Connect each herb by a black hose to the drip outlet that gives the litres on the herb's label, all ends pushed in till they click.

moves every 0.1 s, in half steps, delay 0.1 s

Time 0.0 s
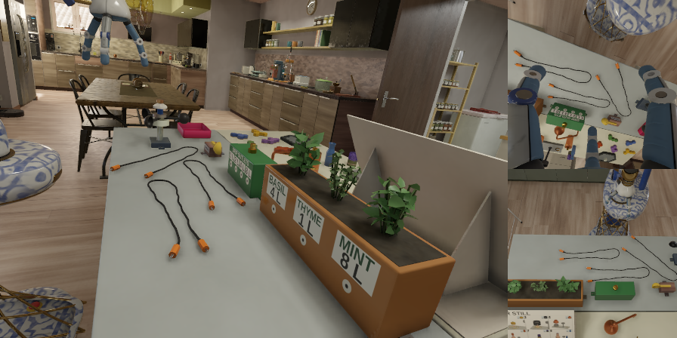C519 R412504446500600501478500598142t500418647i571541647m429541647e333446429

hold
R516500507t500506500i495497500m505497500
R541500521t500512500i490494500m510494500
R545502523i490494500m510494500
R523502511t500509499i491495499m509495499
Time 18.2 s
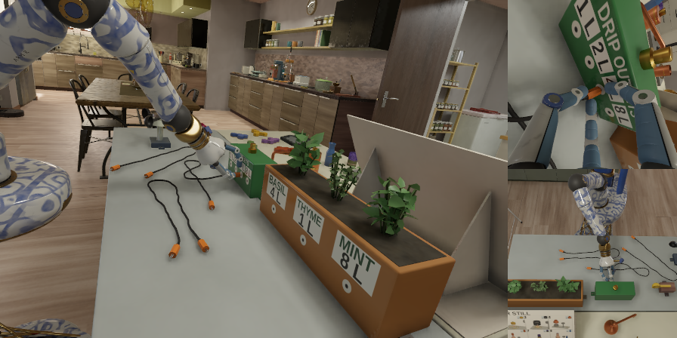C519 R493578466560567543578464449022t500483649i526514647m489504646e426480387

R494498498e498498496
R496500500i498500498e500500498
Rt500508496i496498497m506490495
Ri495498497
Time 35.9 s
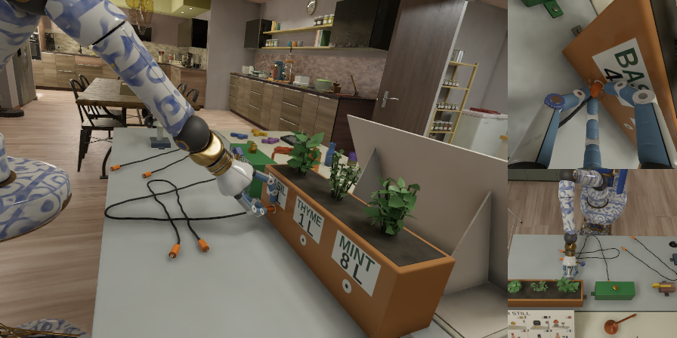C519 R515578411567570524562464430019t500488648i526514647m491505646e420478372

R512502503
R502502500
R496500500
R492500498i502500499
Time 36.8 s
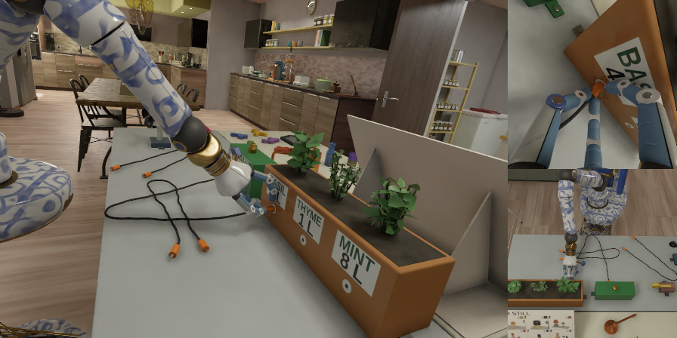C519 R514578411568570524562464430019t500490647i528515645m493508646e420478370

R498498500t500491499m490501501
R498496500t500490499m489501501
R486486495500502500500t500495500m494501501
R473476490500506500500t500500501i498499499m499501500
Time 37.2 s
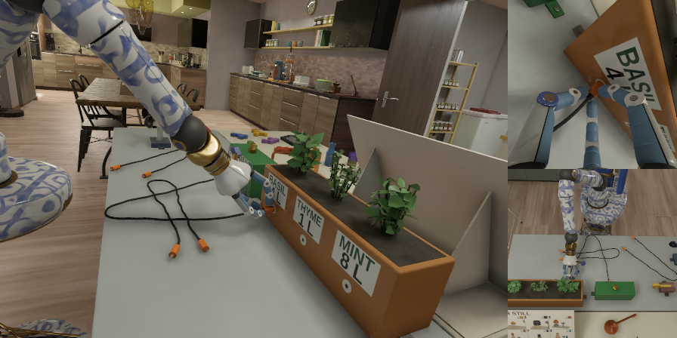C519 R514578411568570524562464430021t500481646i516509647m484508646e419478371

R465470488500520498500m502500500
R463470490498536498500t500502500
R460472492498548498500e469450574
R455474489496554496500
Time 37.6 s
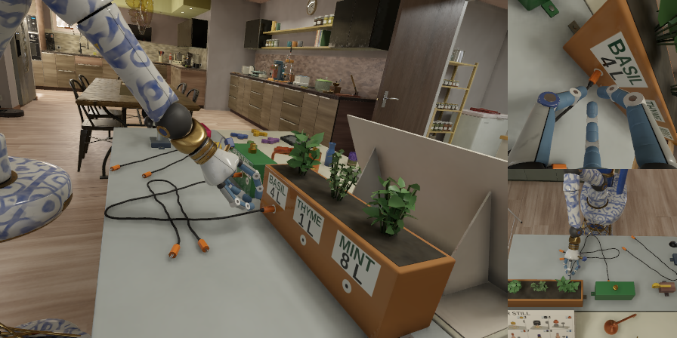C519 R507572408572569511548463420019t500482647i515508646m485509647e414470375

R451482485496556496500
R447490487496556496500
R445496487496558498500
R445500485496558498500
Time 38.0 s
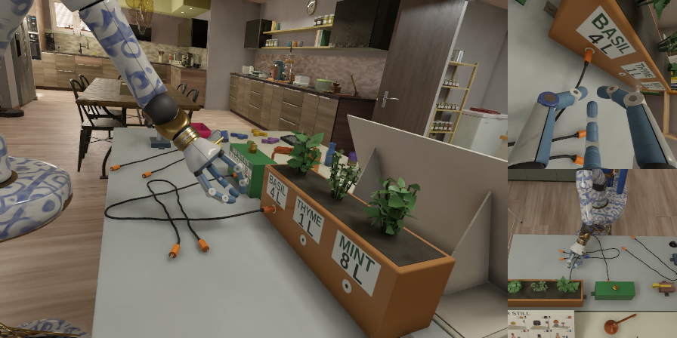C519 R496568405573566482512462408018t500483646i515508646m485508647e409463389

R447504487496558498500
R447508487496558496500
R449514489496556496500
R453522489498556498500e534530526
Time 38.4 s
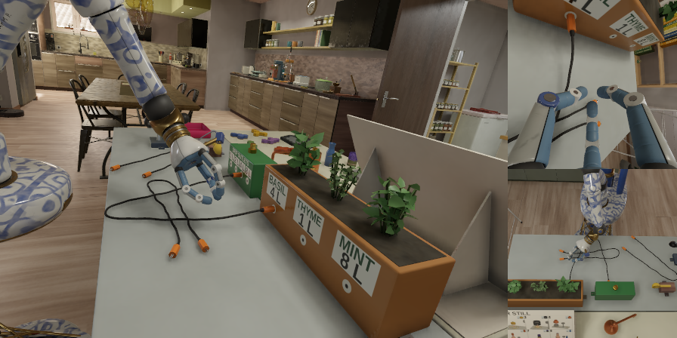C519 R485569401562564454474461412018t500483646i515508646m485508647e409464398

R459526489498552498500e539534522
R464528492498544498500e537536522
R472526492498528498500
R480522495498514500500
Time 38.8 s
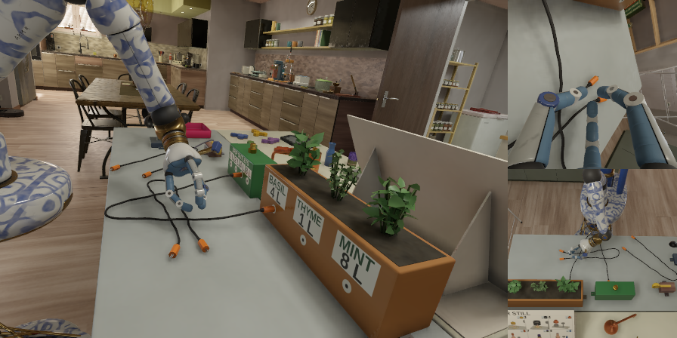C519 R476574399544562435446461425018t500483646i515508646m485508647e416469403

hold
R498504500500502500500
R500500500
hold
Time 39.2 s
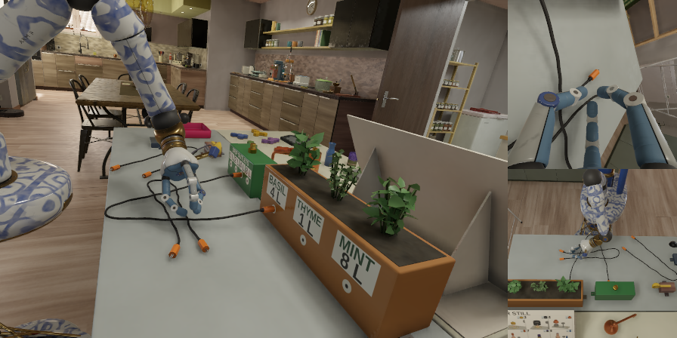C519 R475576398542562433443461428018t500483646i515508646m485508647e418472404

hold
R515508483500502500500
R532516466
R539526456500504500500
R535530456500504500500
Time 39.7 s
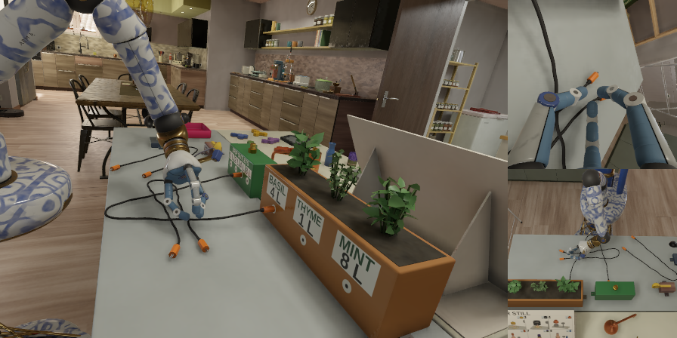C519 R478578395541562433442461429018t500483646i515508646m485508647e420473403

R522534465
R510534475500502500500
R501526486
R501518490
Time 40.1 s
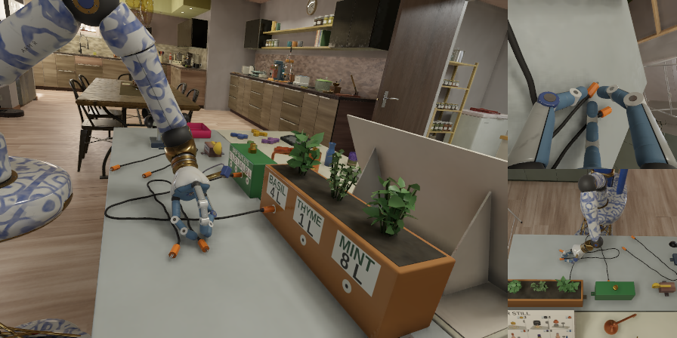C519 R483585387539562432440460430018t500483646i515508646m485508647e425479400

R500508494
hold
hold
Rt500513498i508505500m511493496
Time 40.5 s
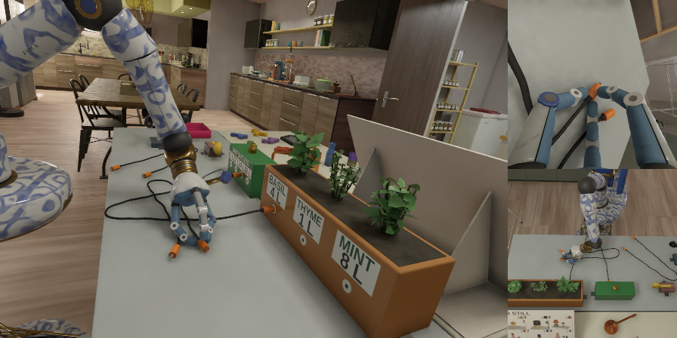C519 R483587386539562432440461430017t500484646i515508646m486509646e426480400

hold
Ri509505500
Ri508505500m506494497
Rm506492496
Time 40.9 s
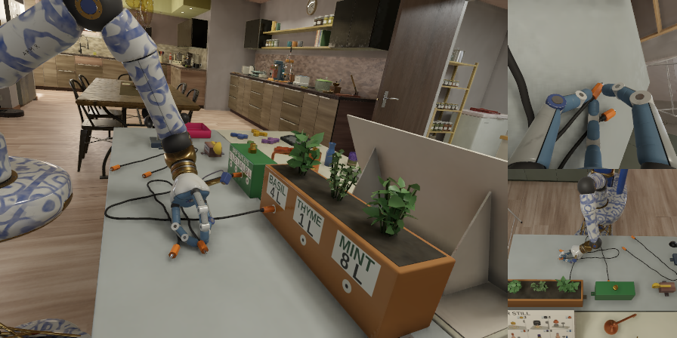C519 R483587386539562432440461430016t500491646i523513646m490509646e426480400

hold
hold
hold
hold
R498482504500496500500
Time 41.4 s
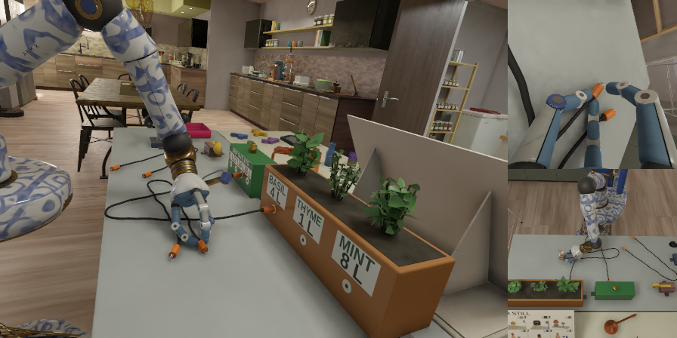C519 R483587386539562432440460430020t500491646i527516646m490509646e426480400

R497462512500486500500
R496440526500470498500
R496428540500456498500
R492430562500446500500
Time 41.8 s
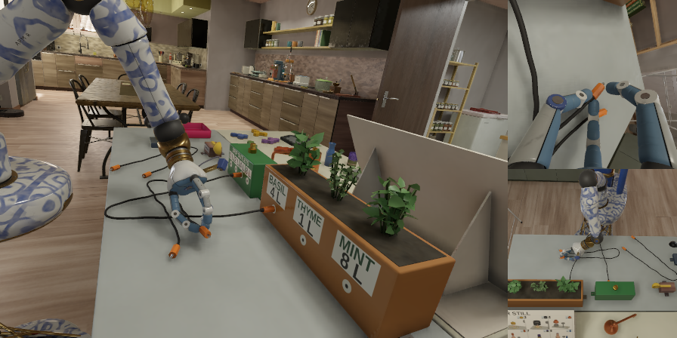C519 R483578390549561438451461422020t500491646i527516646m490509646e421474400

R489446581500444500500e440448496
R490468592500444500500
R490484596500444500500
R490494602500442500500
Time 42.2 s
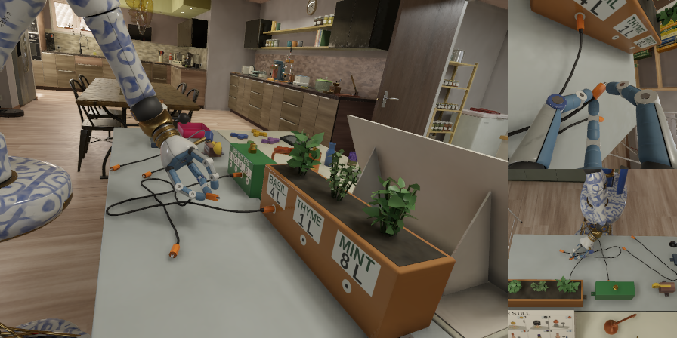C519 R481569407569561462486460409020t500491646i527516646m490509646e408463399

R490500604502442500500
R492502600502442502500
R496504600502442500500
R506512599502442500500
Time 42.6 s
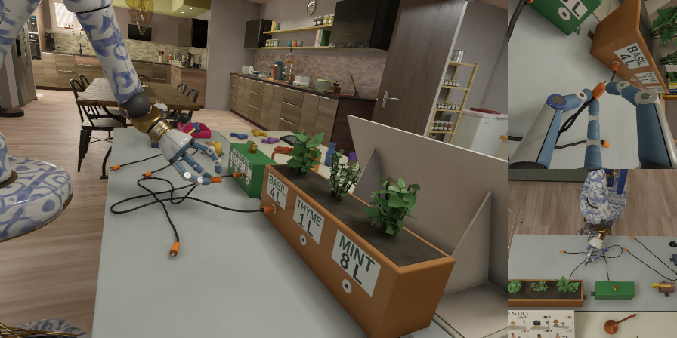C519 R480568427578562489519460410020t500491646i527516646m490509646e405460401

R518524593502442500500e539528478
R532534572502448500500e554542467
R541538551504456500500
R538532528502470500500
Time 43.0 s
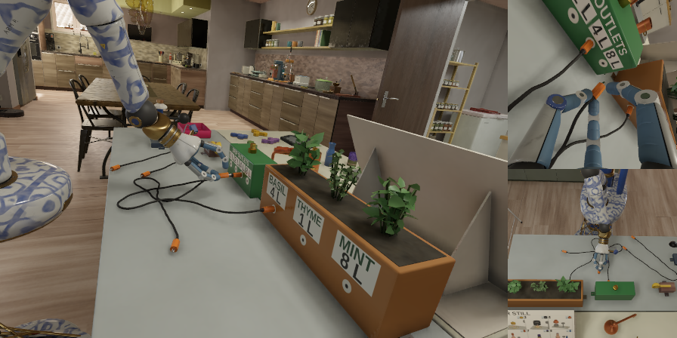C519 R484574448575562523555460427020t500491646i527516646m490509646e412465398

R527524512502486500500
R514512503
hold
hold
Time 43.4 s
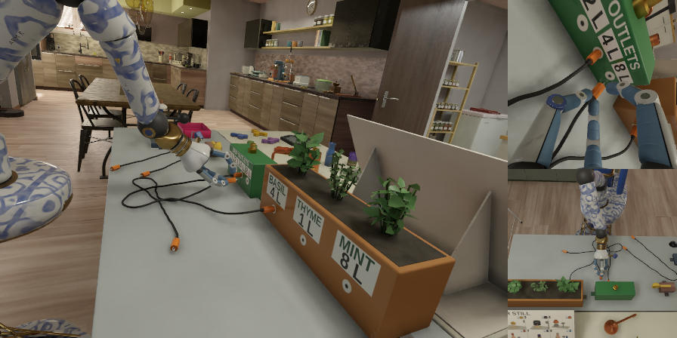C519 R488578451572562531562460433020t500491646i527516646m490509646e419472394

R502500500
hold
hold
hold
R506498502498500502500
